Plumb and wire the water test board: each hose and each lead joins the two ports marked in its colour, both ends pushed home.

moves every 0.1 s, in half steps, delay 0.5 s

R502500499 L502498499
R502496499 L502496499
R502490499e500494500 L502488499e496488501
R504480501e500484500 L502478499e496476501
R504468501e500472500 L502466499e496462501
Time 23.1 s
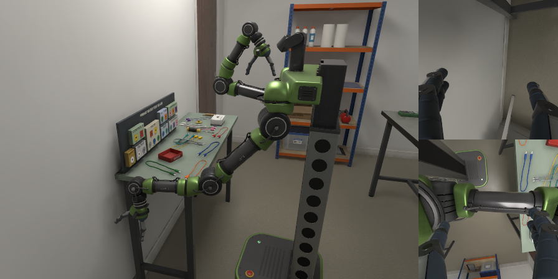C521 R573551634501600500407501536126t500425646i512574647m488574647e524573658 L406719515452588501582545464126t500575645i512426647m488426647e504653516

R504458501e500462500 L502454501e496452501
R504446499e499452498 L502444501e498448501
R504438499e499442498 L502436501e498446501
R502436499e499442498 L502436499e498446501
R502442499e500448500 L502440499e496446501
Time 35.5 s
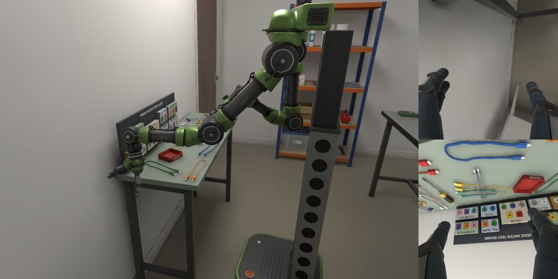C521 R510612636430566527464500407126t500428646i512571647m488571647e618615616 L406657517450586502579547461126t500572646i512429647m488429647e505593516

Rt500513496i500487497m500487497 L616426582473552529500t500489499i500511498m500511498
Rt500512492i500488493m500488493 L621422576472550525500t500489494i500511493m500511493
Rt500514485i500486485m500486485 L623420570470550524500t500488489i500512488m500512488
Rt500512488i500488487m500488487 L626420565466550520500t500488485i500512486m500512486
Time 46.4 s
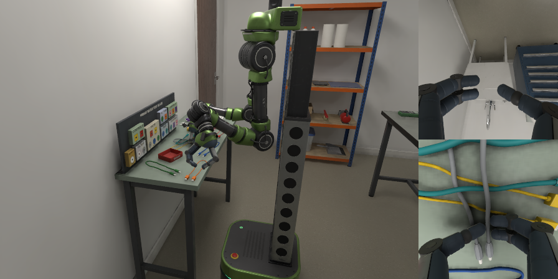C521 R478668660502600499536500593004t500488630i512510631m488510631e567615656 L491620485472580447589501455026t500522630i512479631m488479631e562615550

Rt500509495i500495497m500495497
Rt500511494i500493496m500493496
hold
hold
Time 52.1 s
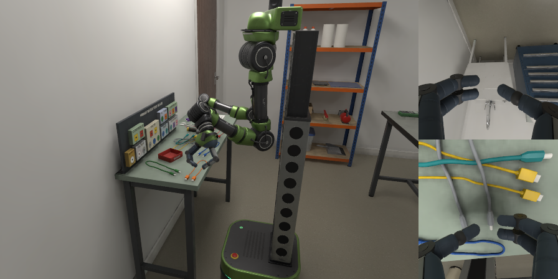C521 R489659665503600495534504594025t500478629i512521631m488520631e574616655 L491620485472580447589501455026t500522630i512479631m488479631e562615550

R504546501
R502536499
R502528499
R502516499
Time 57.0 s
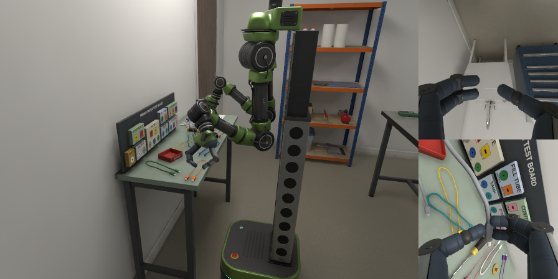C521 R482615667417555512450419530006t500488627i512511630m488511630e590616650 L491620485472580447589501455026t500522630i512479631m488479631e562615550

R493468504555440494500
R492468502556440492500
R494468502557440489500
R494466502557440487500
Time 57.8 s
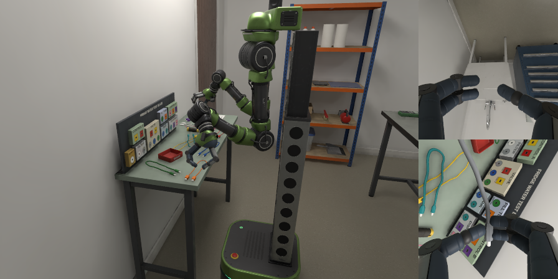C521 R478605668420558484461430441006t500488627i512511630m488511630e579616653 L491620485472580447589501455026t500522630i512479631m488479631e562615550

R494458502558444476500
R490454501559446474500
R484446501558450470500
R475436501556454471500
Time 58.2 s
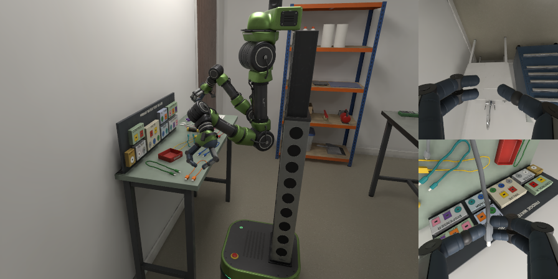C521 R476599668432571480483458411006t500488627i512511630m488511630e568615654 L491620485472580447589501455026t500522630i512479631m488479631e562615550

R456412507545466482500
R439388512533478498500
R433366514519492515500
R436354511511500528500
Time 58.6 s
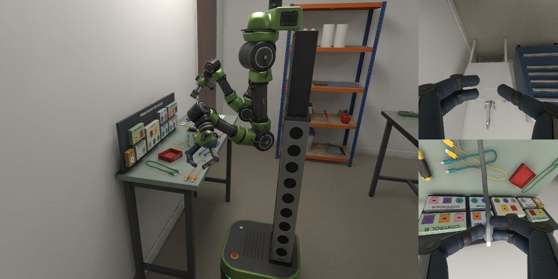C521 R475593669447583485508488401006t500488627i512511630m488511630e558613654 L491620485472580447589501455026t500522630i512479631m488479631e562615550

R441350499504502534500
R447356483500500535500
R483382463498496536500
R522414454496492537500
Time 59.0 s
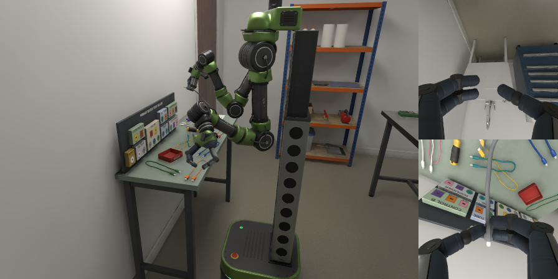C521 R467577670458591501530515406006t500488627i512511630m488511630e533603653 L491620485472580447589501455026t500522630i512479631m488479631e562615550

R551448455498492534500
R558468464496492528500
R542484479
R522492491
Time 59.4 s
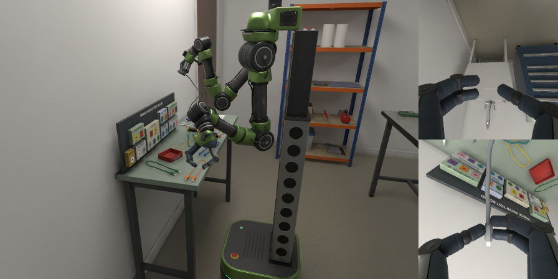C521 R457555670444583504527522406006t500488627i512511630m488511630e520594652 L491620485472580447589501455026t500522630i512479631m488479631e562615550

hold
R502500501500500500500
hold
hold
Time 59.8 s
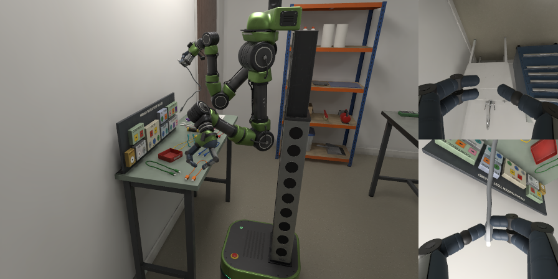C521 R463542662427569499526526407006t500488627i512511630m488511630e520594647 L491620485472580447589501455026t500522630i512479631m488479631e563615550

hold
hold
hold
hold
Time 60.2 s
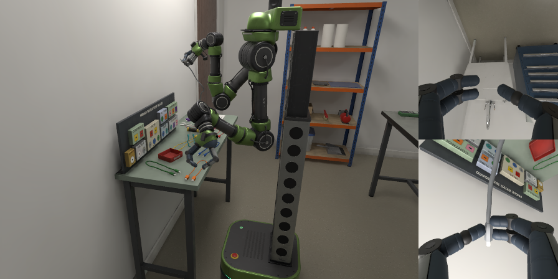C521 R464542661426568498526526407006t500488627i512511630m488511630e520594647 L491620485472580447589501455026t500522630i512479631m488479631e562615550

hold
hold
R504498501
hold
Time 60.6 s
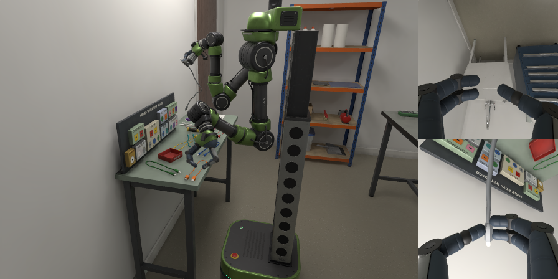C521 R464542661426568498526526407006t500488627i512511630m488511630e520594647 L491620485472580447589501455026t500522630i512479631m488479631e562615550

B500502500
B500511500
B500524500
B500538500
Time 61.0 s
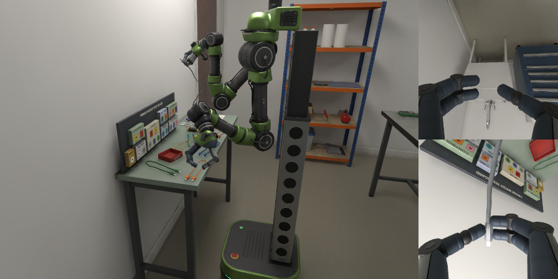C521 R464542661426568498526526407006t500488627i512511630m488511630e520594647 L491620485472580447589501455026t500522630i512479631m488479631e562615550

B500547500
B500550500
B500546500
B500537500
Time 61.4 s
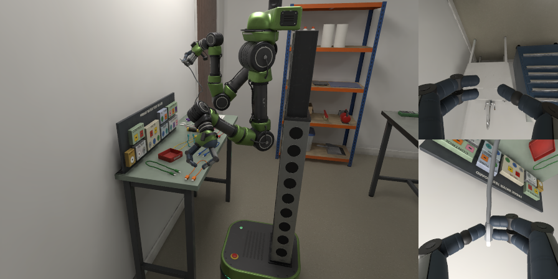C521 R464542661426567498526526407006t500488627i512511630m488511630e519594645 L491620484472580447589501455026t500522630i512479631m488479631e562615548

B500524500
hold
hold
hold
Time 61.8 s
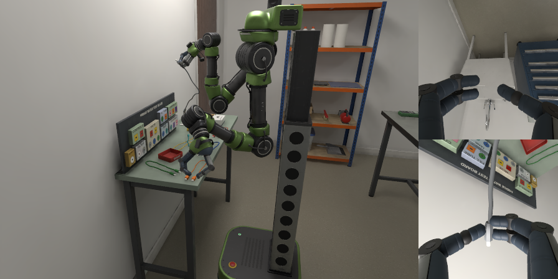C521 R458542641426568498526526407006t500488627i512511630m488511630e514594626 L485621464472580447589501455026t500522630i512479631m488479631e557615530

hold
hold
hold
hold
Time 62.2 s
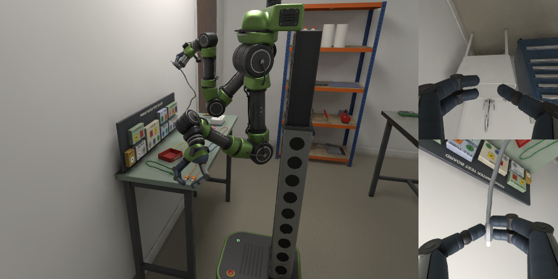C521 R455542629426568499526527407006t500488627i512511630m488511630e511594616 L482621453472580447589501455026t500522630i512479631m488479631e554615519

L502498501
hold
hold
hold
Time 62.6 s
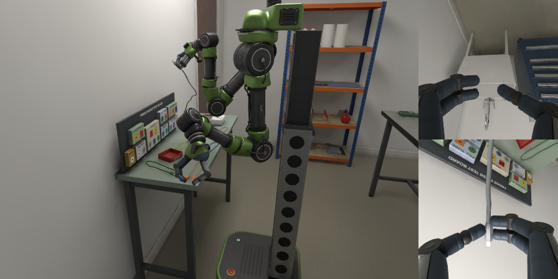C521 R456542632426568498526526407006t500488627i512511630m488511630e512594616 L483620455472580447589501455026t500522630i512479631m488479631e554615519

hold
hold
hold
hold
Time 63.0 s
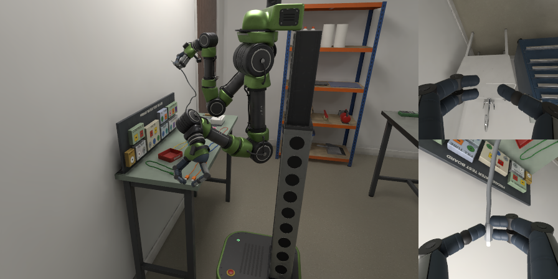C521 R456542631426568498526526407006t500488627i512511630m488511630e511594616 L483620454472580447589501455026t500522630i512479631m488479631e554615519

hold
hold
hold
hold
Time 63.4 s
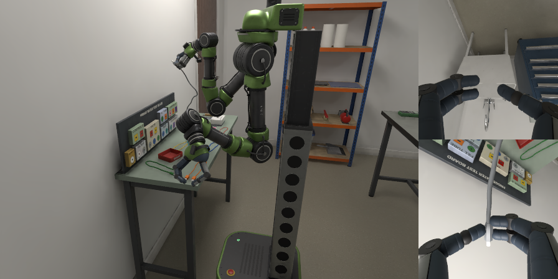C521 R456542631426568498526526407006t500488627i512511630m488511630e512594616 L483620454472580447589501455026t500522630i512479631m488479631e554615519

hold
R488514502502502491500
R473534502501502483500
R477560499501504475500
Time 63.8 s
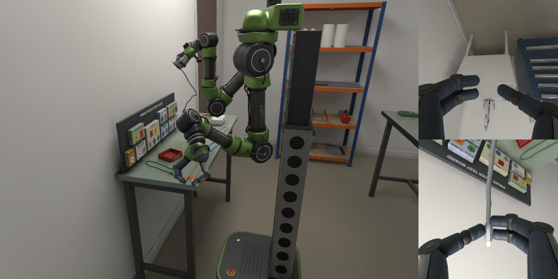C521 R456542631426568498526526407006t500488627i512511630m488511630e511594616 L483620454472580447589501455026t500522630i512479631m488479631e554615519

R492582494502504470500
R522606489503502470500
R543620485503502470500
R551632481504500465500
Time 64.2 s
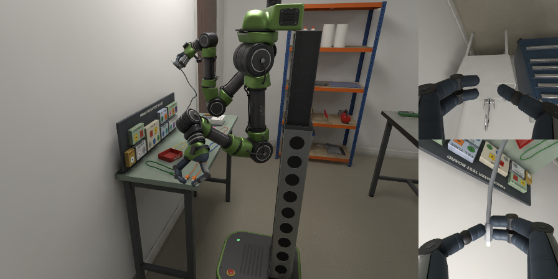C521 R454543631428569499526526407006t500488627i512511630m488511630e512594616 L483620454472580447589501455026t500522630i512479631m488479631e554615519

R541638475505498461500
R514638464502498460500
R490638453497502463500
R469634445492514473500
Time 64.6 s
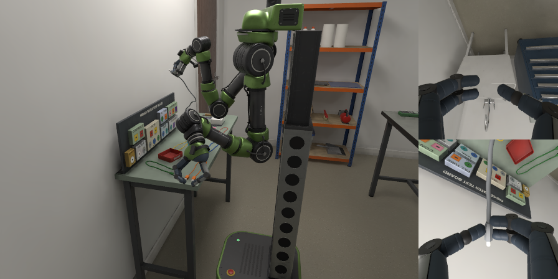C521 R453556630439579501528523407006t500488627i512511630m488511630e516598616 L482620454472580447589501455026t500522630i512479631m488479631e554615519

R459632441486524481500
R456632444484534490500
R456634451486540496500
R454636459490542495500
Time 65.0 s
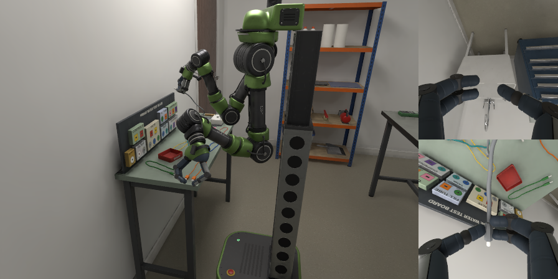C521 R460579626458591503533518407006t500488627i512511630m488511630e532607615 L483620454472580447589501455026t500522630i512479631m488479631e554615519

R451636469493540492500
R442634482495536485500
R436630494496532480500
R431622508494526479500
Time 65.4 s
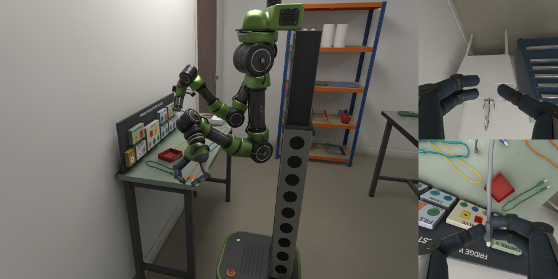C521 R453606615471596501521507402006t500488627i512511630m488511630e537609613 L482620454472580447589501455026t500522630i512479631m488479631e554615519

R434610516491522478500
R439588518492516480500
R446566516495512483500
R456546513498508488500
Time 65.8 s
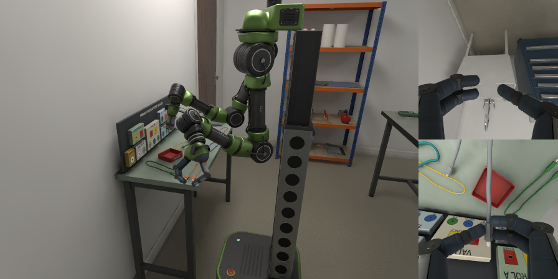C521 R445627610476597503500503400006t500488627i512511630m488511630e534608611 L483620454472580447589501455026t500522630i512479631m488479631e554615519

R464530511
R478516509
hold
hold
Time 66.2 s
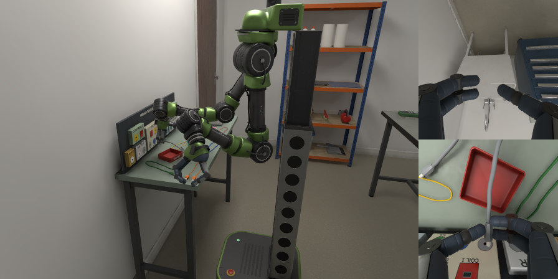C521 R433647611490600502486501401006t500488627i512511630m488511630e520600611 L482620454472580447589501455026t500522630i512479631m488479631e554615519

R502498501499498502500
R502498501
hold
hold
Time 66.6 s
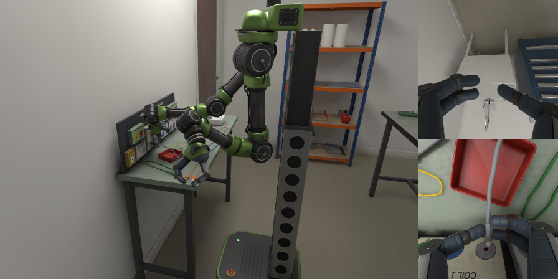C521 R426654613496600502482501402006t500488627i512511630m488511630e510592610 L482620454472580447589501455026t500522630i512479631m488479631e554615519

hold
hold
R501498502
hold
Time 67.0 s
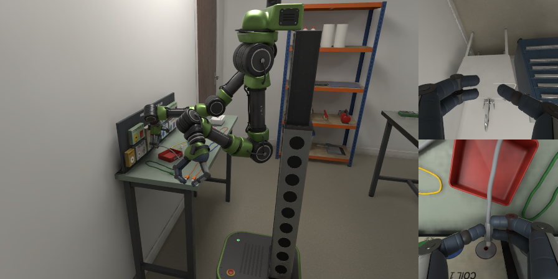C521 R426654613495600501483500401006t500488627i512511630m488511630e510592611 L483620454472580447589501455026t500522630i512479631m488479631e554615519

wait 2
R501500504
R500500506
R496500507
R496498507502500501500
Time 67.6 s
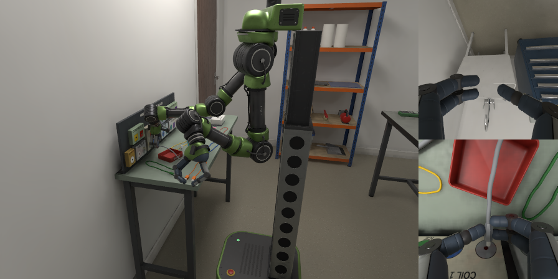C521 R425654614495600501483500401006t500488627i512511630m488511630e510592611 L483620454472580447589501455026t500522630i512479631m488479631e554615519

R494498508
R493498506
R493498504
R491498505
R489498505
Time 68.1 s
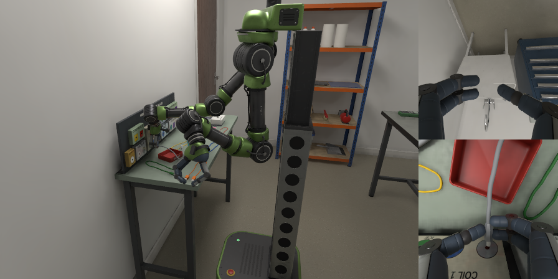C521 R425654614495600501483501401006t500488627i512511630m488511630e509591611 L483620454472580447589501455026t500522630i512479631m488479631e554615519

R487498506
hold
hold
hold
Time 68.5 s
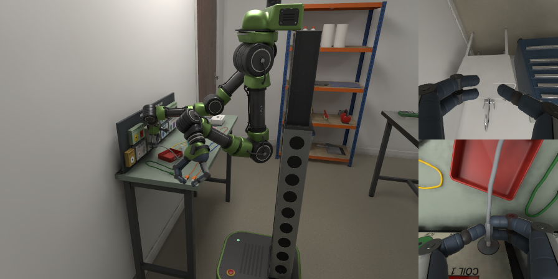C521 R423654615495600502483501401006t500488627i512511630m488511630e508590611 L483620454472580447589501455026t500522630i512479631m488479631e554615519

hold
R487494504499500504500t500513492i500489494m500488493
R477492507500500508500t500519485i500484490m500482489
R471490507501500510500t500520485
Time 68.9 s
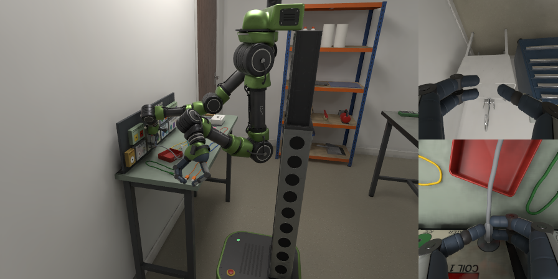C521 R422654616495600502483501401006t500488627i512511630m488511630e506588611 L483620454472580447589501455026t500522630i512479631m488479631e554615519

R469490507i500483490m500482489
R475492507502500506500
R479492506
R492496502
R502498501
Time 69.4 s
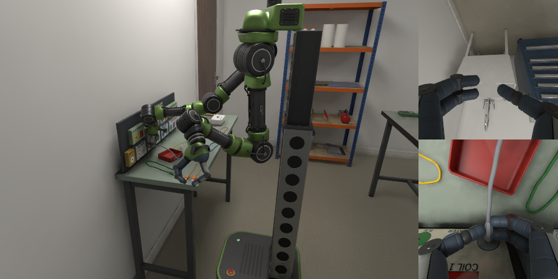C521 R421654616493600502483501401005t500489627i512511630m488511630e506588611 L483620454472580447589501455026t500522630i512479631m488479631e554615519

R508498500
R510498499
R506498498
R500498500
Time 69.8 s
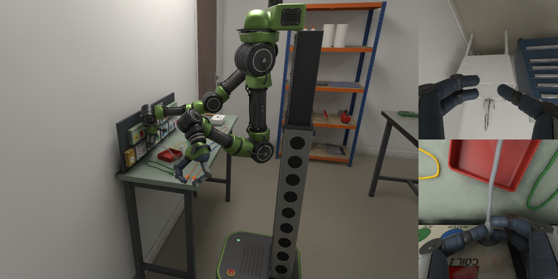C521 R420654616491600503483502401003t500491625i512511630m488511631e506588611 L483620454472580447589501455026t500522630i512479631m488479631e554615519

hold
hold
hold
hold
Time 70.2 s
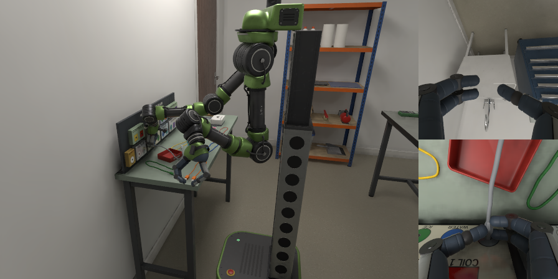C521 R420654616490599503483501401003t500491625i512510630m488511631e508590611 L482620454472580447589501455026t500522630i512479631m488479631e554615519

Rt500517488m500482488 L483504513496512501500
Rt500511493i500489493m500488492 L462508526495522504500
Rt500498500i500501498m500500497 L433514549496534501500
Rt500489504i500509501m500509500 L412518570500538500500
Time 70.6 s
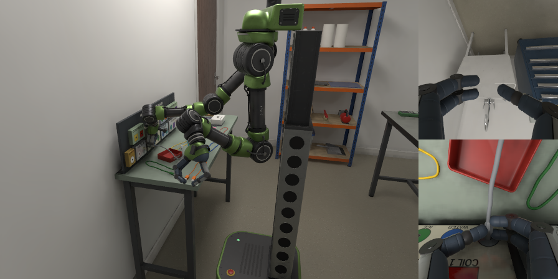C521 R420654616490599503483501401003t500491625i512510630m488511631e507589611 L483620454472580447589501455026t500522630i512479631m488479631e554615519

Rt500487504i500511501m500510500 L406520597503544497500
R502494501t500488504i500510501m500510501 L412522618505548496500
R509478502t500495501i500504500m500504500 L430520636505552494500
R520462504500502500500t500499500i500501500 L446520648507554494500
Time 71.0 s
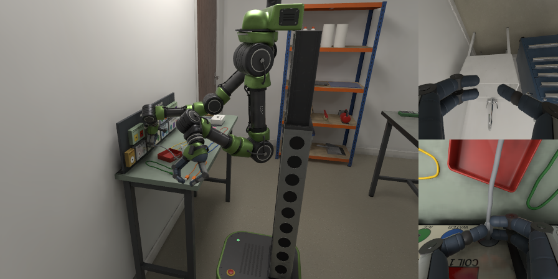C521 R420654616490599503483501401003t500490625i512511630m488511631e507589611 L480621456469579447587501450026t500522630i512479631m488479631e555615519

R544452520500506500500t500501500 L462518653507554494500
R570450538500512500500t500501500 L474518656506556492500
R593458558499518504500 L485518659505556490500
R609466572499520511500 L496518660505558488500
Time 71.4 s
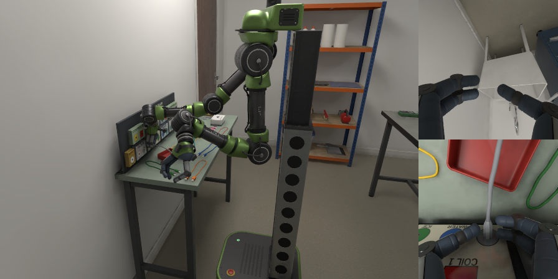C521 R419654616490599503483502401027t500477630i512521630m488521631e508590611 L462625474457580459569500428026t500522630i512479631m488479631e553616515

R620474579501522518500 L508518660504560486500
R628476585504522526500 L524518658504562484500
R637474588507526531500 L543520652503564482500
R645472594508532533500 L558522645500566479500
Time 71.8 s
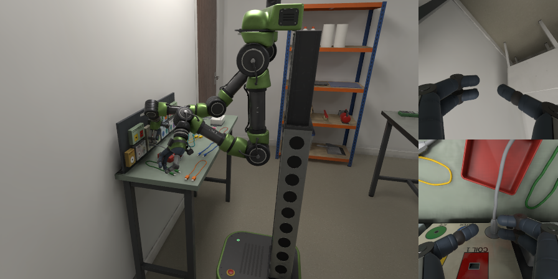C521 R425647619490599504480502402027t500477630i512522630m488521630e513595612 L455628497450583474547500411026t500522630i512479631m488479631e553616513

R650470597508538533500 L567524641496570474500
R650472597510544533500 L567524641493574471500
R650472597509550531500 L546526645491576471500
R648472598509554529500 L519526653488576472500
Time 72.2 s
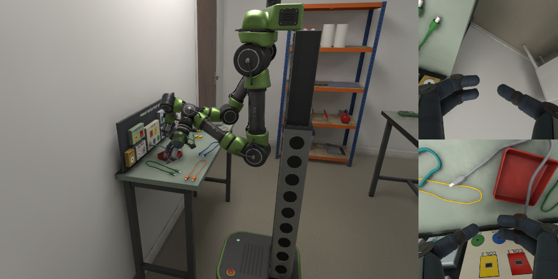C521 R444642631480598506468499405027t500478630i512522630m488521630e533608618 L455632524451587492514499401026t500522630i512479631m488479631e552616511

R645472601510558526500 L497526657487576477500
R642472604511560524500 L485524659487576483500
R632472613512562519500 L481524660488574487500
R624472620511564516500 L481524658488570489500
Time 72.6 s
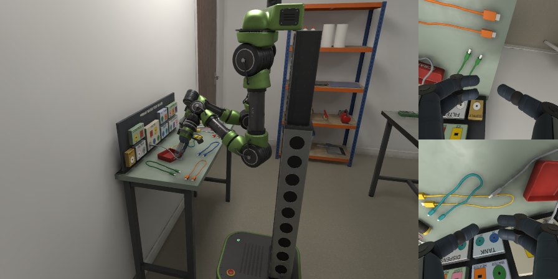C521 R472636650462591518447494415027t500478630i512522630m488521630e567616622 L467637553466594509468497405026t500522630i512479631m488479631e548616510

R622472622511562509500 L481524658489568491500
R627474616511560503500 L479524659489564493500
R635472608511556497500 L479524659489560497500
R640474598512554490500 L481528658491554498500
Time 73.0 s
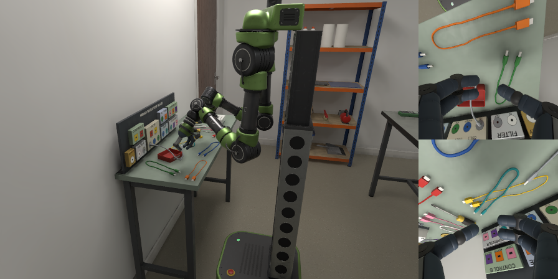C521 R493632666457584533426488434027t500478630i512521630m488521630e582616620 L467641577482598512434497425026t500522630i512479631m488479631e539616520

R640474577508548485500 L482534649491546498500
R632476557505544482500 L484540634494538500500
R611480536497538482500 L489548595496524501500
R584484521492532486500 L494552556
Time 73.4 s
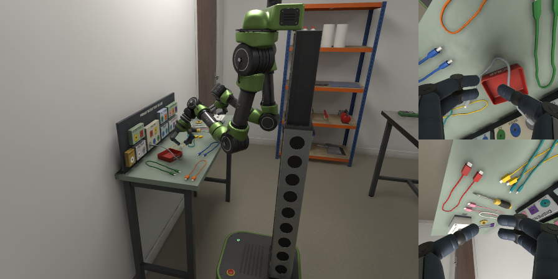C521 R518626689469578554407485467027t500478630i512521630m488521630e586615613 L463646608494599508407497462026t500522630i512479631m488479631e527611542

R549490510 L496540522
R524494503496510495500
L499504498502500499500
hold
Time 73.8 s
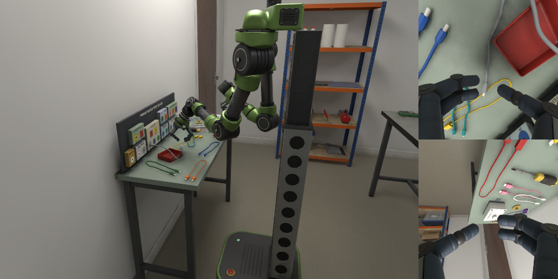C521 R539622702488577562401492490027t500478630i512521630m488521630e584615611 L460652630496600503401497486026t500522630i512479631m488479631e521604555

R501500498500502500500 L501498498
hold
hold
hold
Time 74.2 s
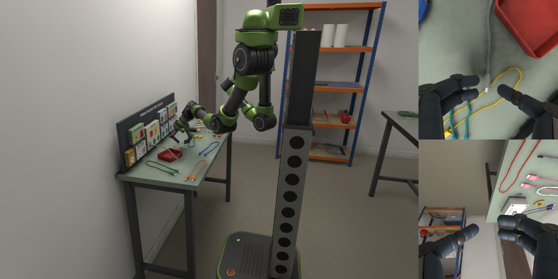C521 R550620705502580560400499505027t500478630i512521630m488521630e580615613 L459659638496600503400496491026t500522630i512479631m488479631e519600561

hold
R501498496 L499498496
hold
R501498496
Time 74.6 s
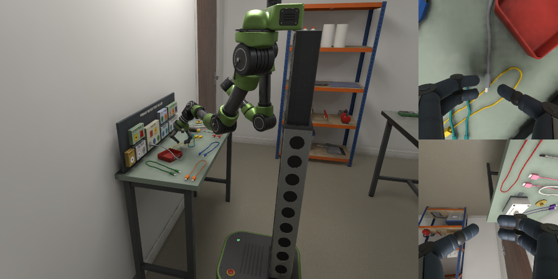C521 R550621705503580560400499506027t500478630i512521630m488521630e579615613 L459659638497600503400497491026t500522630i512479631m488479631e519600561

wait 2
L502514501t500498499i500502499m500502499
L503532503t500493497i500506498m500506498
L503542503501500502500t500498499i500502499m500502499
R501498498 L501540502t500493497i500506498m500506498
L502528499t500501502i500499501m500499501
